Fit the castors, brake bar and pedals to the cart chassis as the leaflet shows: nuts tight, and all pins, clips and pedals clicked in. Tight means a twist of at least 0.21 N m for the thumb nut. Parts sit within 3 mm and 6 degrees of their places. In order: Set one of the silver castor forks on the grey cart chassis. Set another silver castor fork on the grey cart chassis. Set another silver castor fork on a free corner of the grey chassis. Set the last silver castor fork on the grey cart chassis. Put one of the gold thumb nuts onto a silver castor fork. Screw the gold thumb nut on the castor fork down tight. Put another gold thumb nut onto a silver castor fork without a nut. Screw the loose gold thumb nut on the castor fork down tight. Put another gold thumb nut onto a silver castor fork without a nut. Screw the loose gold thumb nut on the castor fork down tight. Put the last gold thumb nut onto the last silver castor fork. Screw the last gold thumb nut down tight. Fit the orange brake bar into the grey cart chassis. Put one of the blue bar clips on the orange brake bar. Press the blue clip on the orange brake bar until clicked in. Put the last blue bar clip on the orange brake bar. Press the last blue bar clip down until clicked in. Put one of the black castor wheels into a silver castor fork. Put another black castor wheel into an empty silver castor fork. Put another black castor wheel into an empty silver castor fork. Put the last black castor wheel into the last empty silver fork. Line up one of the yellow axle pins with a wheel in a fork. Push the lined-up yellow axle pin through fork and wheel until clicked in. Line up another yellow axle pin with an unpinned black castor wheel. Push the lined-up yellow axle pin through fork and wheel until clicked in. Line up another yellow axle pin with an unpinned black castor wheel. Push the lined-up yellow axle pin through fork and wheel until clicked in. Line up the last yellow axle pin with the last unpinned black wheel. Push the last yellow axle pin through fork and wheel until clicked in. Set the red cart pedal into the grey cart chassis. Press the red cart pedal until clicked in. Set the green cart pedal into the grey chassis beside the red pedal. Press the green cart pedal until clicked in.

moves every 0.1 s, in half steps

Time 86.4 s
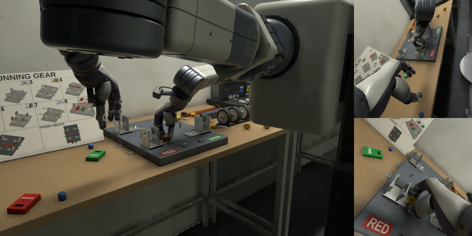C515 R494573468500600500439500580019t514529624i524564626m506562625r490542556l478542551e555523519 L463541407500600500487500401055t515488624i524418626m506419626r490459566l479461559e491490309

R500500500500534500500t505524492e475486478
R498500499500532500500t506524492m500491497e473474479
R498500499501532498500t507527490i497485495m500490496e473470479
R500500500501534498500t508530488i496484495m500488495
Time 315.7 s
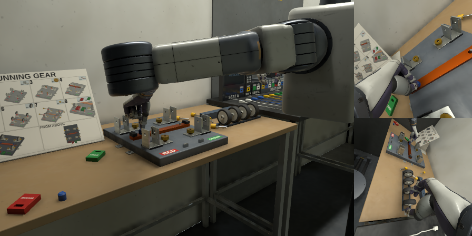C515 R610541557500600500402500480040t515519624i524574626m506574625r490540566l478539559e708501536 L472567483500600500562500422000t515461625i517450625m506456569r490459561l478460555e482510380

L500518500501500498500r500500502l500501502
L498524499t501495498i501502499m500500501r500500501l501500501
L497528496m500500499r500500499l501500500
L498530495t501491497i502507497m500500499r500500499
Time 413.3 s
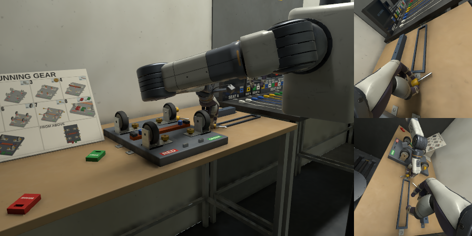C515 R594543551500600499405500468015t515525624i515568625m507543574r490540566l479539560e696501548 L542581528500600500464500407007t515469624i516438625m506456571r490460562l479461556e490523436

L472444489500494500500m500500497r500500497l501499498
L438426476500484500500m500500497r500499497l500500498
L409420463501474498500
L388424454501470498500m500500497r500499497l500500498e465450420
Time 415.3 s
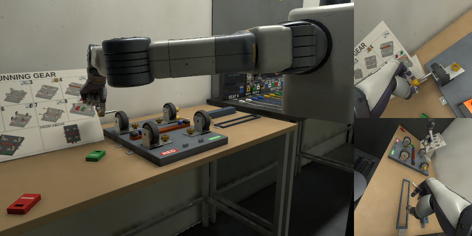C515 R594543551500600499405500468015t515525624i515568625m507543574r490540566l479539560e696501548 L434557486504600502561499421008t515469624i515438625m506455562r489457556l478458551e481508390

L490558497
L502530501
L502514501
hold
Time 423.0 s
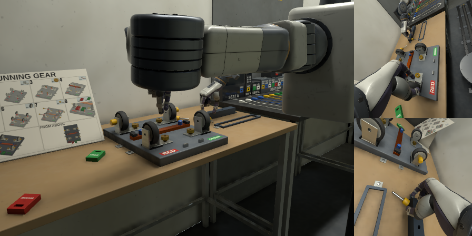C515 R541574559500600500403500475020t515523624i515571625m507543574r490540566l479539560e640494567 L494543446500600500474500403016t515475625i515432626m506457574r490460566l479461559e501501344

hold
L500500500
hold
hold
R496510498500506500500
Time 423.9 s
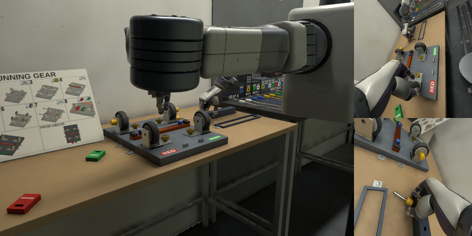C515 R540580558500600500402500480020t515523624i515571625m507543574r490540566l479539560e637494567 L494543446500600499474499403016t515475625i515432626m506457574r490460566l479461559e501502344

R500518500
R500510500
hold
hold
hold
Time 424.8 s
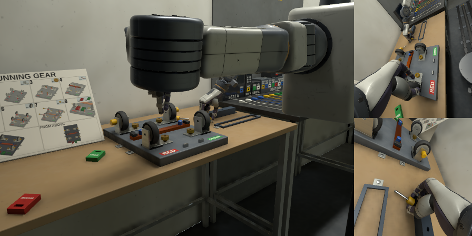C515 R540582558500600500402500480012t515528624i515566625m507543574r490540566l479539560e636495567 L494543446500600499474499403016t515475625i515432626m506457574r490460566l479461559e501502344

Rt500504500i500495500
Rt500504500i500495500
Rt500501500i500499500
Rt501505499i501493498m500500499r500500499l500500499
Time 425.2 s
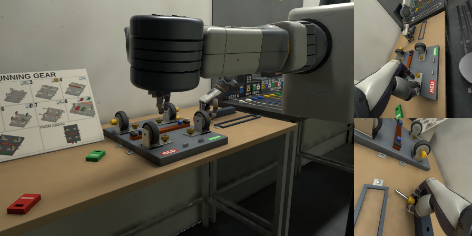C515 R540582558500600500402500480009t515530625i515564626m507543574r490540566l479539560e636495567 L494543446500600499474499403016t515475625i515432626m506457574r490460566l479461559e501502344

Rt501512497i502487496m500500497r500500497l500500497
Rt502517495i503482494
R501488498500502500500t501517494i502484494m500500497r500500497l501500497
R500468496500504500500t501518494i502483494m500500497r500500497l501501498
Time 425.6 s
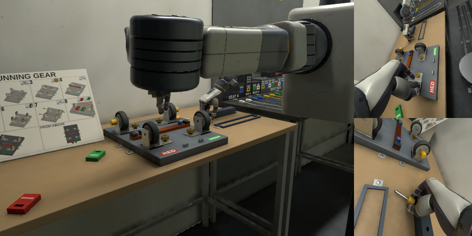C515 R541581558500600500402500481007t515531624i515562625m507544571r490540563l479540557e636495567 L494543446500600499474499403016t515475625i515432626m506457574r490460566l479461559e501502344

R500452482500512500500m500500497r500500497l501501498
R505450462498524499500m500500497r500500497l500500498
R507450445498532499500m500500497r500500497l500500498e506448492
R506456433498540499500e513480498
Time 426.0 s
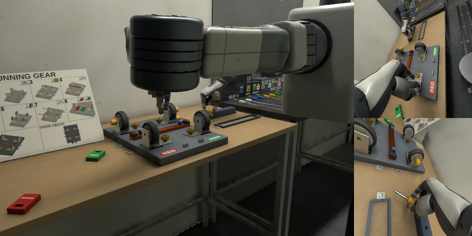C515 R541571551501600499400501497007t515531624i515562625m507544567r490540559l479540554e637485566 L494543446500600499474499403016t515475625i515432626m506457574r490460566l479461559e501502344

R505466426498548499500m500500497r500501497l500501498e513518505
R506474421497552501500e499534506
R506478412497560501500e473532504
R507482397497568501500m500501498r499501499l500501498e431522497
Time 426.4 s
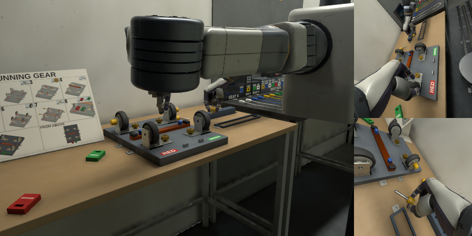C515 R543566534500600498405501533007t515531624i515562625m507544565r490541557l478541552e637490566 L494543446500600499474499403016t515475625i515432626m506457574r490460566l479461559e501502344

R506488386497574501500e389514484
R507494379498578504500e358514470
R508502396499568502500t503518494r500502499e359518459
R507506422499552502500e389518461
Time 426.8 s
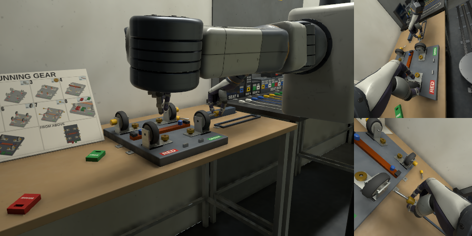C515 R544565513497600498431500572007t515531624i515562625m507545563r490543556l478542551e614493562 L494543446500600499474499403016t515475625i515432626m506457574r490460566l479461559e501502344

R505508453498532499500
R503506477498516499500
R502502492
hold
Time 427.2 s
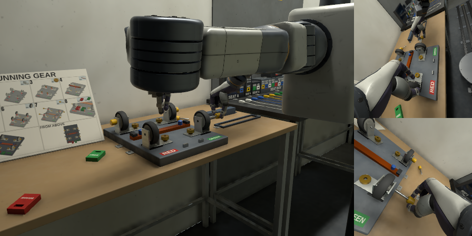C515 R545565508496600497439500579007t515531624i515562625m507545563r490543556l478542550e604495558 L494543446500600499474499403016t515475625i515432626m506457574r490460566l479461559e501502344

R501502498501500498500t501517495
hold
hold
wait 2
R500500500500498500500
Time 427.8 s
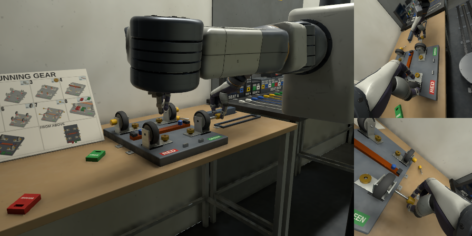C515 R545566508497600498439500579007t515531624i515562625m507545563r490543556l478542550e604495558 L494543446500600499474499403016t515475625i515432626m506457574r490460566l479461559e501502344

R499500497499494502500
R497500496499492502500
R494500494
R492500494
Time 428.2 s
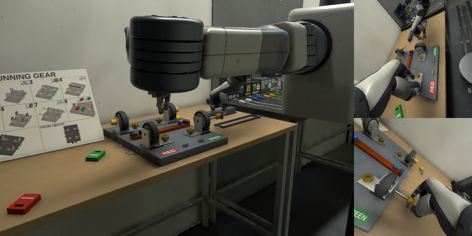C515 R544566508496600497436500577007t515531624i515562625m507545563r490543556l478542550e604495558 L494543446500600499474499403016t515475625i515432626m506457574r490460566l479461559e501502344

R492500494
R494500494
R493500496
R493500496
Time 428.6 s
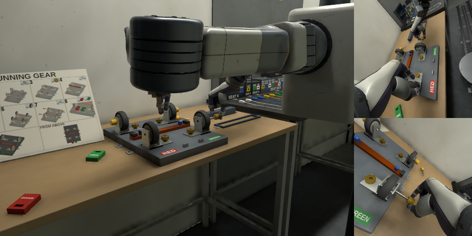C515 R543566507497600497436500577007t515531624i515562625m507545563r490543556l478542550e602496557 L494543446500600499474499403016t515475625i515432626m506457574r490460566l479461559e501502344

R494500494
R492498494
R490498493
R492500494
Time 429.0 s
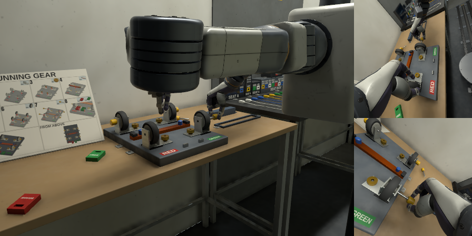C515 R541566506496600497436500577007t515531624i515562625m507545563r490543556l478542550e601496556 L494543446500600499474499403016t515475625i515432626m506457574r490460566l479461559e501502344

hold
hold
R500500500
hold
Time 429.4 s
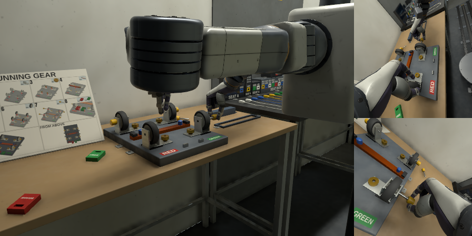C515 R541566505496600497436500577007t515531624i515562625m507545563r490543556l478542550e600496556 L494543446500600499474499403016t515475625i515432626m506457574r490460566l479461559e501502344

hold
R494500494501500498500
R488500489t503525491i505476491
R483500484t503528489i505474489
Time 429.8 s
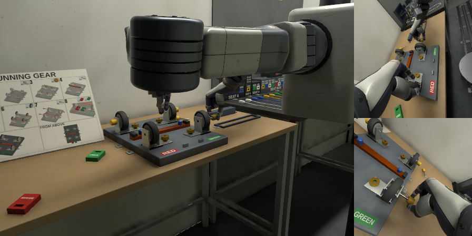C515 R540566504497600498436500577007t516532624i519562626m507545563r490543556l478542550e598496555 L494543446500600499474499403016t515475625i515432626m506457574r490460566l479461559e501502344

R483498484i501471487
R487498486t505527489i494471486
R489498492t512523492i501474489e489496492
Rt514526490i502473488e492496494
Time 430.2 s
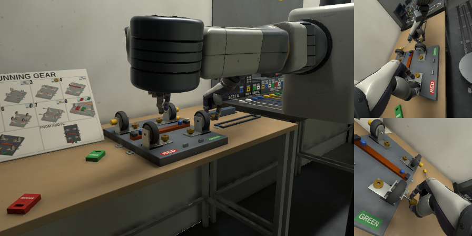C515 R538566502497600498436500577006t509532624i515562626m507545563r490543556l478542550e596497553 L494543446500600499474499403016t515475625i515432626m506457574r490460566l479461559e501502344

R495500497t513528489i505473488
Rt501512495i502490496m500501499
Rt500514495i502488495
Rt498497503i499505504m499499511r500497510l501497509
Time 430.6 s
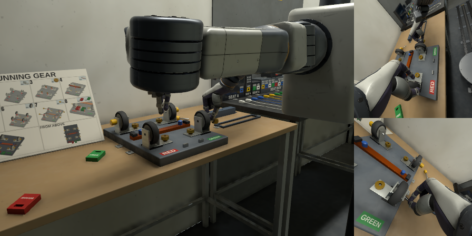C515 R537566502497600498436500577000t516541622i517551623m507545562r490543556l478542550e595496553 L494543446500600499474499403016t515475625i515432626m506457574r490460566l479461559e501502344

Rt499498502i499504503
Rt499500502i499501502
Rt499500501m500500503r500500502l500500502
R502500501t500483500i499515500m500500501r500500501l500500501
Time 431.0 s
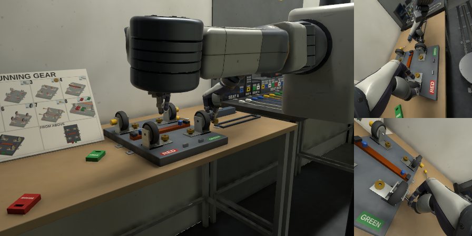C515 R537566502497600498436500577000t515540625i516554626m506544574r490540565l479539559e595496553 L494543446500600499474499403016t515475625i515432626m506457574r490460566l479461559e501502344

R504500505t500480499i499517499
R506502506t500484499i499515499
Rt500495500i500506500
R508500506t500501500i500501500
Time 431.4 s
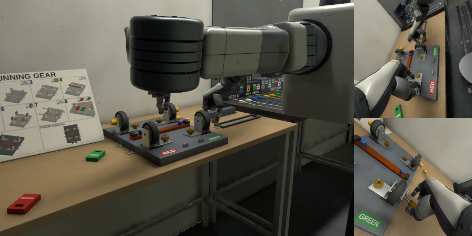C515 R538566502497600498436500577020t515522624i515570625m506544574r490540566l479539560e596496554 L494543446500600499474499403016t515475625i515432626m506457574r490460566l479461559e501502344

R514500512
R524500515t500502500
R529500513
R529502502504504497500
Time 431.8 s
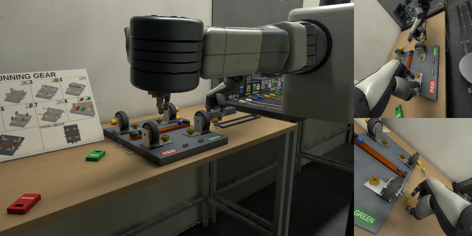C515 R542566505497600498436500577018t515524624i516570625m506544574r490540566l479539560e600496556 L494543446500600499474499403016t515475625i515432626m506457574r490460566l479461559e501502344

R525504484506508494500
R511504474
R494502477
R484502483e475498482
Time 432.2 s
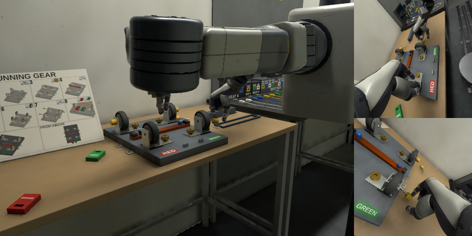C515 R544566502500600500439500579018t515524624i515571625m506544574r490540566l479539560e596497554 L494543446500600499474499403016t515475625i515432626m506457574r490460566l479461559e501502344

R480502483i500498500
R477502479
R475502478i500495500
R477504479
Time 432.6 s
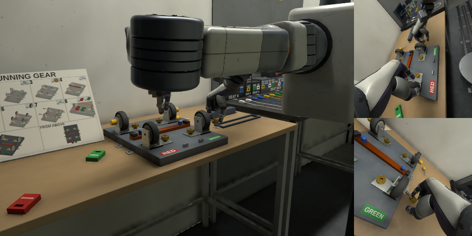C515 R540566498500600500439500579018t515524624i515571626m506544574r490540566l479539560e591497550 L494543446500600499474499403016t515475625i515432626m506457574r490460566l479461559e501502344

R479502484i500495500
R486500488
Ri501494499
Ri501495499
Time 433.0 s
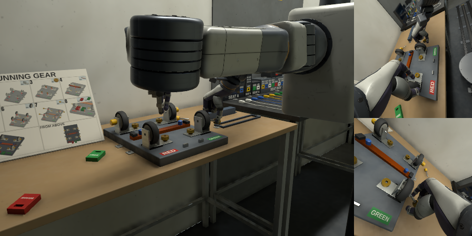C515 R537567496500600500439500579017t515524624i515570626m506544574r490540566l479539560e588498548 L494543446500600499474499403016t515475625i515432626m506457574r490460566l479461559e501502344

hold
hold
R495500493
R488500489
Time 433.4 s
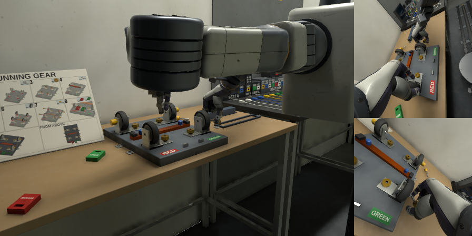C515 R537567496500600500439500579017t515524624i515570626m506544574r490540566l479539560e588498548 L494543446500600499474499403016t515475625i515432626m506457574r490460566l479461559e501502344

Ri501495499
R495500493
R500500496500500500500
hold
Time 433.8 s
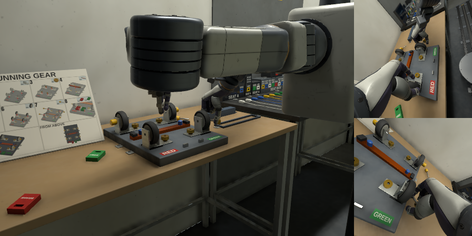C515 R536567495500600500439500579018t515524624i515571626m506544574r490540566l479539560e587498547 L494543446500600499474499403016t515475625i515432626m506457574r490460566l479461559e501502344

hold
R493498492i501493498
R489498487
R489498487
Ri502493499
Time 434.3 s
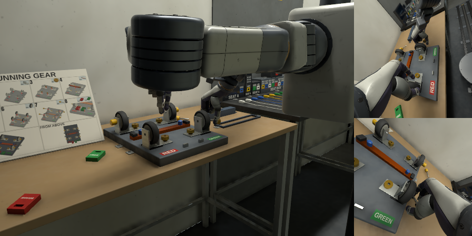C515 R535567495500600500440500580018t515524624i514570625m506544574r490540566l479539560e586499546 L495543446500600499474499403016t515475625i515432626m506457574r490460566l479461559e501502344

Ri502492499
hold
hold
hold
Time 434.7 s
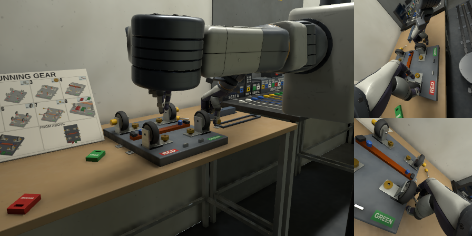C515 R535567495500600500440500580018t515524624i514570625m506544574r490540566l479539560e586499546 L495543446500600499474499403016t515475625i515432626m506457574r490460566l479461559e501502344

R485498485
R481498481i503491498e485496485
R481498481e485490485
R481498481e490494490
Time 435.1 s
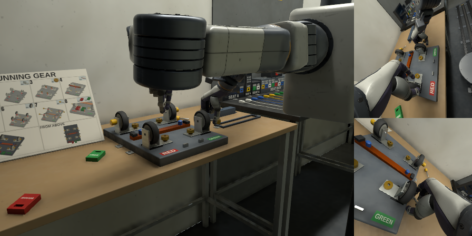C515 R535567495500600500441500581018t515524624i514570625m506544574r490540566l479539560e585498545 L495543447500600499474499403016t515475625i515432626m506457574r490460566l479461559e501502344

hold
hold
hold
Ri503490498
R477498479
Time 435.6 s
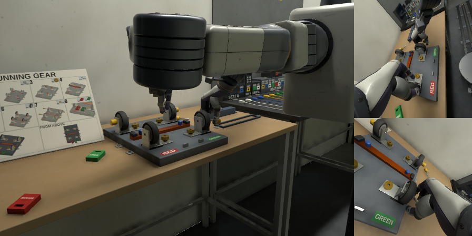C515 R535567495500600500442499581018t515524624i514570625m506544574r490540566l479539560e585498545 L495543447500600499474499403016t515475625i515432626m506457574r490460566l479461559e501502344

R473498474
R470498471
hold
Ri504490498
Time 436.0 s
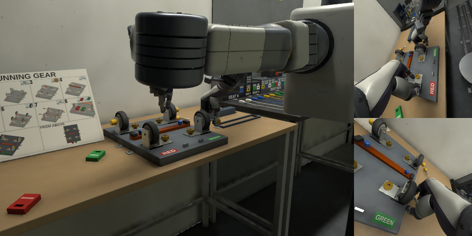C515 R535567495499600500443499582018t515524624i514570625m506544574r490540566l479539560e584499545 L496543447499600499474499403016t515475625i515432626m506457574r490460566l479461559e501502344

hold
Ri504489498
R473498474t500493500i505496499
R481496481i505497499
R492496489i505498500
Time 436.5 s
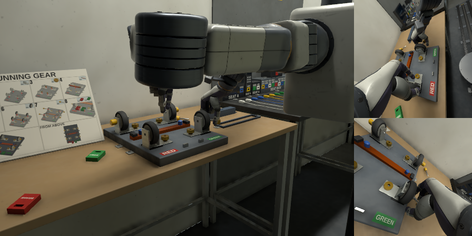C515 R535567494499600500443499582023t515520624i514572625m506544574r490540566l479539560e584499545 L495543447499600499474499403016t515475625i515432626m506457574r490460566l479461559e501502344

R498496499i505498500
R505496507
R503496511i505499500
R501498514i503500500
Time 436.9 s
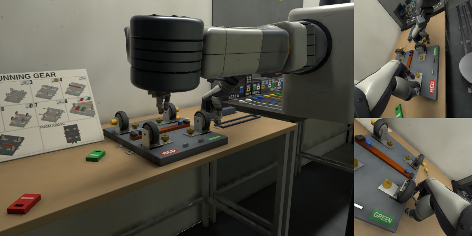C515 R536567496499600500440500580025t515517624i518572625m506544574r490540566l479539560e587498548 L494543446500600499474499403016t515475625i515432626m506457574r490460566l479461559e501502344

R504498518i503501500
R508498523i501503500e518488512
R516500525i498504500
R521500525i496504500
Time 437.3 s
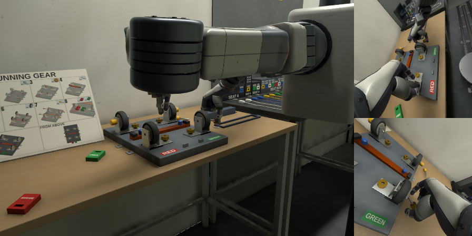C515 R538566500500600500439500579026t515517624i520574625m506544574r490540566l479539560e591497550 L494543446500600499474499403016t515475625i515432626m506457574r490460566l479461559e501502344

R519500519i496502500
R513500514i497501500
R507500508
hold
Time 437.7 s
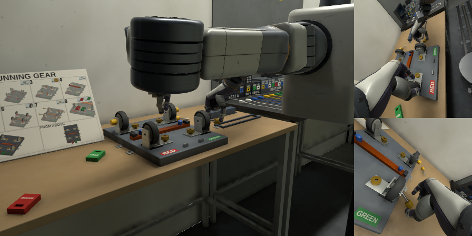C515 R541566503500600500439500579028t515517624i515576625m506544574r490540566l479539560e595497553 L494543446500600499474499403016t515475625i515432626m506457574r490460566l479461559e501502344

hold
hold
R503502499494508506500t500503500i500497500
R507506499491518513500t501512498i501489498m500500498r500500498l500501498
R513512498485532524500t500504500i500496500m501500500r500499500l500500499
